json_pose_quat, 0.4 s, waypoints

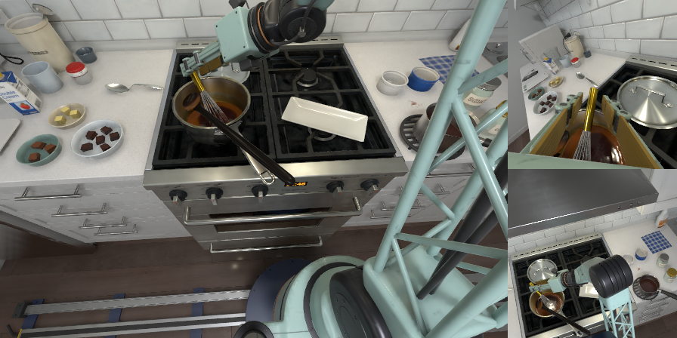R 636 333 150, 38 73 -57, 63 -66 -42, 50. Camera 49 206 523, 53 -3 -85, -6 -100 0
{"arm": {"position": [0.636, 0.333, 0.150], "rotation": [0.335, -0.853, -0.242, -0.320], "gripper": 0.050}}

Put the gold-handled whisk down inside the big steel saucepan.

{"arm": {"position": [0.626, 0.302, 0.184], "gripper": 0.090}}
